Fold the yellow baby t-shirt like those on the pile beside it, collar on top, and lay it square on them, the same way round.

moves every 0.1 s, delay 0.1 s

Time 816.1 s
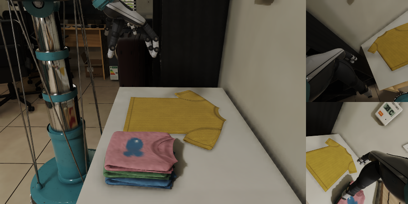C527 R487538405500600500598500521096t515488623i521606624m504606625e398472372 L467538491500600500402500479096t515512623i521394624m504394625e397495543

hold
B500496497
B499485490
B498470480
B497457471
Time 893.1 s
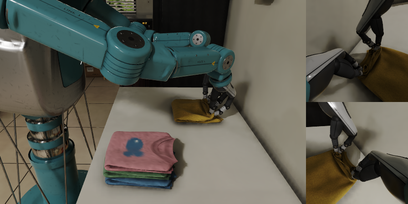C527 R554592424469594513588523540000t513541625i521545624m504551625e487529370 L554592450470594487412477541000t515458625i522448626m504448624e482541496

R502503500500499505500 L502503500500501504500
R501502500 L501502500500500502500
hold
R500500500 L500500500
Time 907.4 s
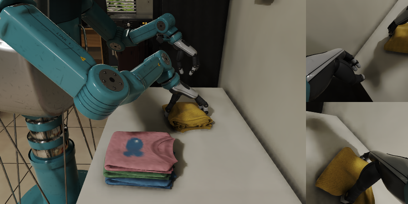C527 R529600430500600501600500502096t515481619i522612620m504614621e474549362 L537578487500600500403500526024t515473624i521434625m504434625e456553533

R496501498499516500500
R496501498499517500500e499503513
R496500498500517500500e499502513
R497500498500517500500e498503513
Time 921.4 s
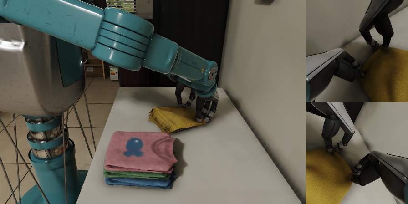C527 R544598421487599504573507568006t516531624i521553626m504551626e488520354 L531598445495599486403492479004t516465625i522446626m504445627e461561501

Rt499503499i500497499m500499499 L498504500i499507498m500508499
Rt500512497i499492497m501497498 Lt499490498m500504498
Rt501520495i498488495m501494497 Lt500482495i498510496m500505497
R499504499t501523493i498488494m501492496 Lt501475491i498514494m501506495
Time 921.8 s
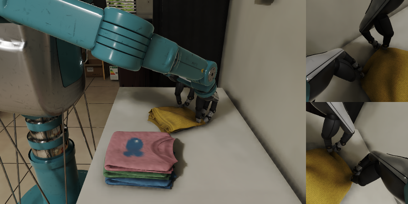C527 R543598421487599504573507568003t516531624i521548625m504550626e488520354 L530598445495599486403492479001t516465625i521448626m504450626e461561501

Lt501476491i498516493m501507496
Rt502523492i499488495m500492496 L500505501
Rt502523492 L500505501501500500500
hold
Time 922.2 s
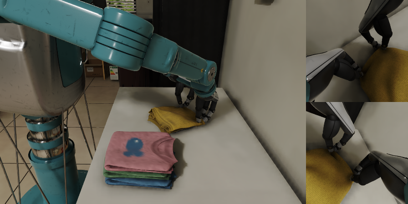C527 R543598421487599504573507568002t515532625i517549625m504549625e488519354 L530598445495599486403492479000t515463625i517448626m504451625e461561501

Rm501492496
Rt503523492i502486494
hold
L499504502
R500501498t501524492 L499501502
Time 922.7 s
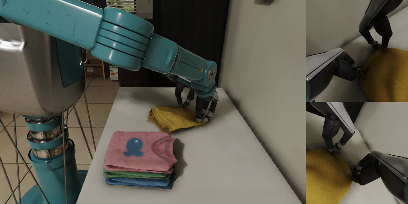C527 R543598421487599504573507568002t517531625i525548625m505549626e488519354 L530598445495599487403492479000t515463625i517448626m504451625e461561501

R499496498501500500500i495488495m500491496 L500497502
R499492498 L500493501501500499500
R500488499 L500489501
R500486499501500499500t501525492 L500487501501501499500
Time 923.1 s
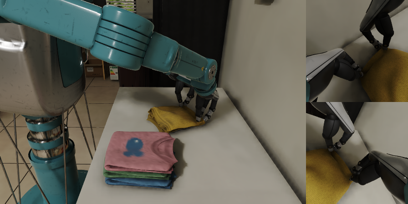C527 R543595420487599505573506568001t516531625i525546624m504548626e488518352 L530595445496599487403493479000t515463625i517448626m504451625e462561501

R500485499501501499500 L500486501501501499500
R500486499t501526491 L500486501
R500487499i495489495 L500487501500500499500
R500489499501500499500 L500489501
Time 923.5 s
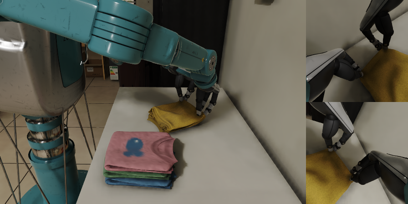C527 R543589420488599505573505568001t516531625i524547624m504548626e488514349 L530589445497599488402495480000t515463625i517448626m504451625e463560501

R500491499 L500491501500500499500
R500495499i498487494
R500498500 L500499501
Ri499486494
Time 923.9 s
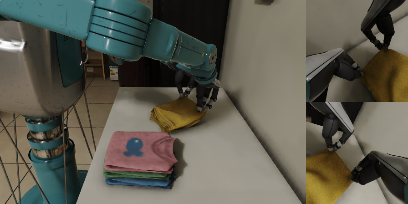C527 R543586420489599506573504568001t514532625i518547624m504548626e488513348 L530586445499599488402496480000t515463625i517448626m504451625e463560501

hold
hold
hold
R500495500500501500500 L501496500501501500500
R500490500500502499500 L501491500501502499500
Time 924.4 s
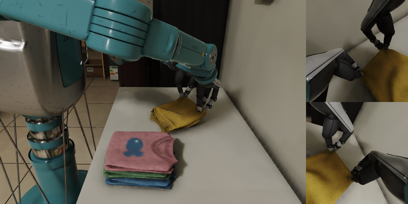C527 R543585420489599506574504567001t515532625i521547625m504548626e488513347 L531586445498599488402496480000t515463625i517448626m504451625e464560501

R501487500500503499500e501489497 L502486500500503499500
R501486501501503499500e501488497 L503485501500503499500
R501483501501503499500 L504483501500503499500
R500482500501504499500 L504482501500503499500e512489507
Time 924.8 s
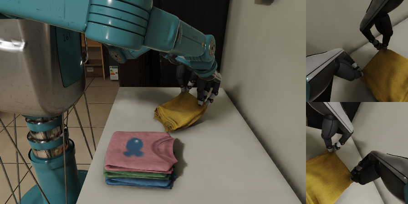C527 R543579420491599508577502564001t515532625i521547624m504548626e488508346 L532579446500599488401498484000t515463625i517448626m504451625e466558502

R501481500501504499500 L505481501500503499500e515484511
R502481501501504499500 L506481501501504499500e514486508
R503479500500505500500 L508480501500505499500e511488504
R504479499500507500500 L509479501500507500500
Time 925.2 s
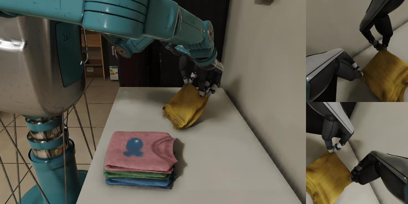C527 R544571421493599509581500559001t515532625i521547624m504548626e488504344 L534571446501599489400500490000t515463625i517448626m504451625e472552505

R505478500500507500500 L511478502500507500500
R505479500500507500500 L512479502500507500500
R506480500500508500500 L514480502500508500500
R506482500500508500500 L514481502500508500500
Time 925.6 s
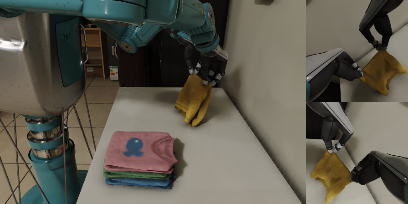C527 R547561420494599510587500549001t515532625i521547624m504548626e488499344 L540562447499599489400499502000t515463625i517448626m504451625e477546506

R506483500500508500500 L514483502500508500500
R506485500500508500500 L514485502500508500500
R506487500500508500500 L514487501500508500500
R506488500500508500500 L514488501500508500500
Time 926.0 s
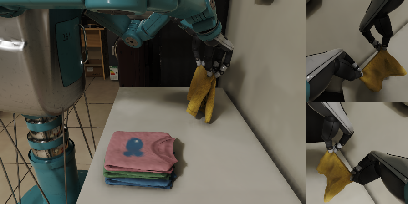C527 R549555420495599511592500538001t514532625i521547624m504548626e488496346 L546555447498599489401499514000t515463625i517448626m504452625e481541506

R506490500500508500500 L513489501499508499500
R506491500500507500500 L512491501499507499500
R505493500500506500500 L511493501500506500500
R504494500499505500500 L509494501500505500500
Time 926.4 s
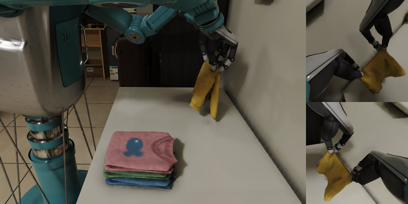C527 R552551421496599511596500528001t514532625i521547624m504548626e489494348 L551551448497599489403499524000t515463625i517448626m504452625e484536505

L506497501
R501499500 L502499501
hold
R500500500
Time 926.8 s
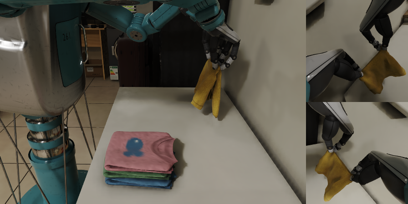C527 R552550420497599511597500526001t514532625i521547624m504548626e489493349 L552550448497599489404500527000t515463625i517448626m504452625e484535505

hold
hold
B499496500
B497487500
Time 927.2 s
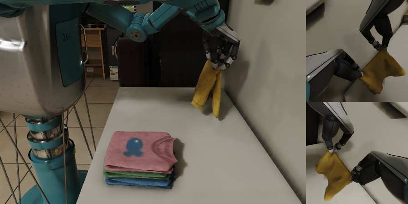C527 R552550420497599511597501526001t514532625i521547624m504548626e489493348 L552550447497599489404500526000t515463625i517448626m504452625e484535505

B495475500
B492463500
B490454500
B488447500
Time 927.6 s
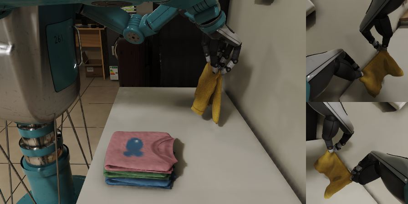C527 R549550405497599511597501526001t514532625i521547624m504548626e486493333 L549550432497599489404500526000t515463625i517448626m504452625e481535490

B487442500
B487439501
B487439501
B487442500
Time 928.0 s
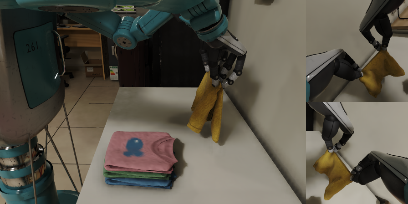C527 R543550378497599511597500526001t514532625i521547624m504548626e480493306 L543550405497599489404500526000t515463625i517448626m504452625e475535463

B488447500
B489453500
B491461500
B494471500
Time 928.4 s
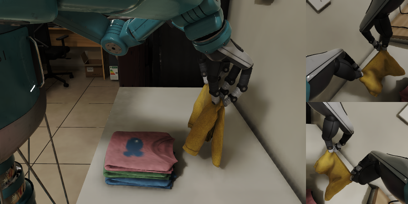C527 R538550357497599511597500526001t514532625i521547624m504548626e475493285 L537550384497599489404500526000t515463625i517448626m504452625e470535442

B497483500
hold
hold
hold
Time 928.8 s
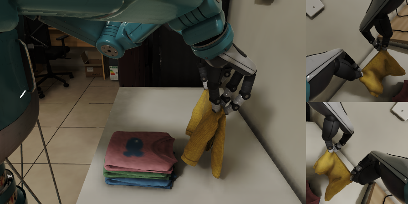C527 R537550353497599511597500526001t514532625i521547624m504548626e474493281 L537550380497599489403500526000t515463625i517448626m504452625e469535437

hold
hold
hold
hold
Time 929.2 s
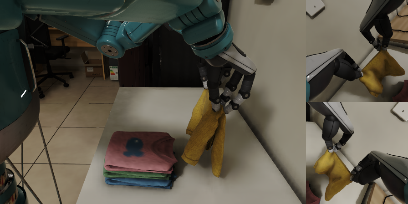C527 R537550353497599511597500526001t514532625i521547624m504548626e474493281 L537550380497599489404500526000t515463625i517448626m504452625e469535437

hold
hold
hold
hold
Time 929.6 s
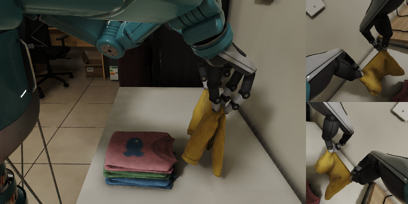C527 R537550353497599511597500526001t514532625i521547624m504548626e474493281 L537550380497599489404500526000t515463625i517448626m504452625e469535437

hold
hold
hold
hold
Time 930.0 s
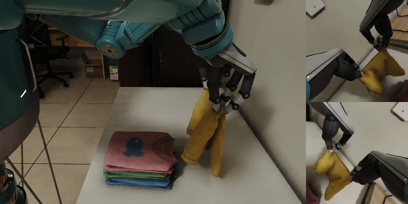C527 R537550353497599511597500526001t514532625i521547624m504548626e474493281 L537550380497599489404500526000t515463625i517448626m504452625e469535437

hold
hold
hold
hold
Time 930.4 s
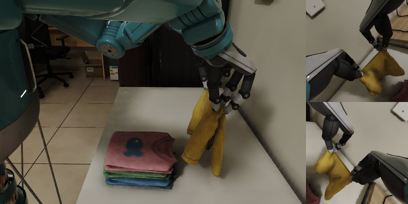C527 R537550353497599511597500526001t514532625i521547624m504548626e474493281 L537550380497599489404500526000t515463625i517448626m504452625e469535437

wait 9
R499504499 L499504499
R497509499 L498509499
R496512498 L496512498
R495512498 L495512498
R494511498 L494510498
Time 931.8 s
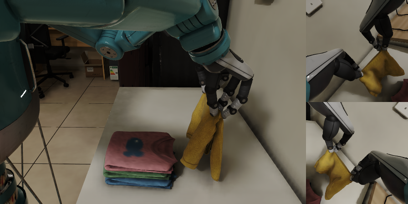C527 R536554352497599511597500526001t514532625i521547624m504548626e474495279 L536554379497599489403500526000t515463625i517448626m504452625e467538438

R492509498 L493509498
R490506498 L490507499
R488504498 L487504499
R484502499501499499500 L484503499500501499500
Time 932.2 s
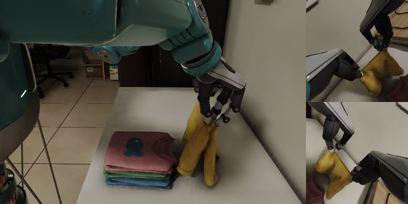C527 R532557351497599511597500526001t514532625i521547624m504548626e473497277 L532557378497599489403500526000t515463625i517448626m504452625e465541439

R482502499 L483502499
R480502499e496498491 L481502499
R480502499499499500500e496497492 L480502499
R480502499499499499500e496499492 L479503499500501499500
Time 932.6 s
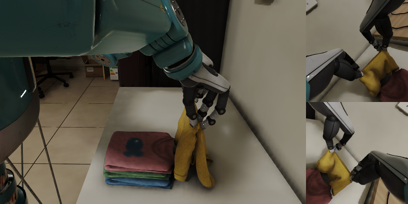C527 R524558351498599511596499527001t514532625i521547624m504548626e471497273 L524558378498599489404501527000t515463625i517448626m504452625e461545441

R480504499500499498500e496502492 L480504500500501498500
R481505500 L481505500500501498500
R481505500500499498500 L482505500500502498500
R482506500500499498500 L482506500
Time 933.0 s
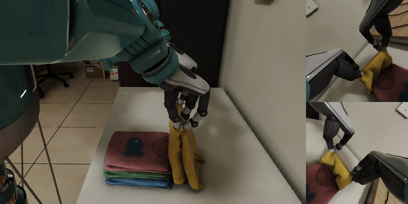C527 R516560351500599511596496528001t514532625i521547624m504548626e469498270 L516560378501599489404504528000t515463625i517448626m504452625e457549445

R482507500500498498500 L481507500500501498500
R482507500500498498500 L482507500500501498500
R483506500500499498500 L484506500500501498500
R484507500500499498500 L485507500501501498500
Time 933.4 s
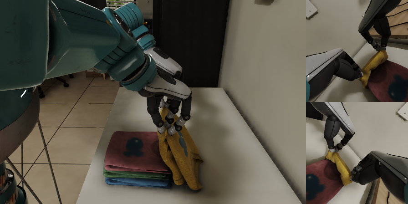C527 R508563351504599511595493531001t514532625i521547624m504548626e468501267 L508563378504599488405507530000t515463625i517448626m504452625e452553447

R485508500 L485508500501501498500
R486507500500499499500e499503499 L486507501500501498500
R487507500499499498500 L487507501500501499500
R488507501 L488507500500501499500
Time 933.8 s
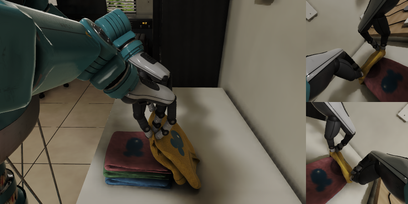C527 R502566351506599511594491532001t514532625i521547624m504548626e467503267 L502566378507599489406510531000t515463625i517448626m504452625e448556450

R488507501500499499500 L489507500500501499500
R490506500500499498500 L490506501500501499500
R492505500 L492505501500501499500
R496503500 L496503500
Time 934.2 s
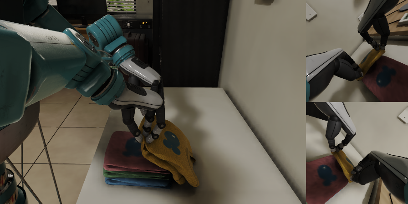C527 R497568351509599511594488533001t514532625i521547624m504548626e467506266 L497569378508599489406512533000t515463625i517448626m504452625e444557452

hold
hold
hold
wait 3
R496502500500499499500 L496501501
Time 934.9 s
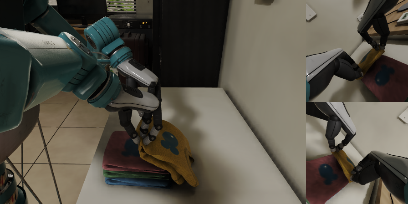C527 R497569351509599511594488533001t514532625i521547624m504548626e467506266 L497569378509599489406512533000t515463625i517448626m504452625e444558452

R493504501 L493503501501501499500
R491505501500499499500 L491505501501501498500
R490506501500499499500 L490506501
R489506501500499498500 L489507502500501499500
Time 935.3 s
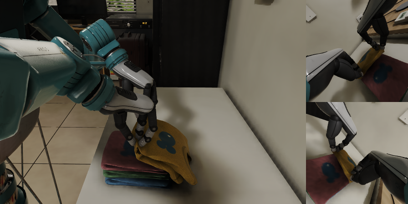C527 R493571352510599511593487534001t514532625i521547624m504548626e466509266 L493571379510599489407513534000t515463625i517448626m504452625e441559453

R488507502500499498500e501506502 L488507502500502498500
R486508502500499498500e501506503 L487507502501502498500e491501509
R486507502500498498500 L486507501501501498500
R486507501499498498500 L485508501500501498500
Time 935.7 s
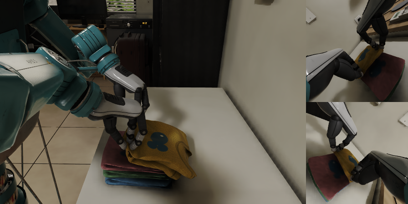C527 R488574353513599511592484536000t514532625i521547624m504548626e466512267 L488574379513599490408516536000t515463625i517448626m504452625e436560457

R485508501 L485508501500501498500
R485508501500499498500 L486507501500501498500
R486508500500498498500 L486507501501501498500
R487507500500499498500 L487508501501501498500
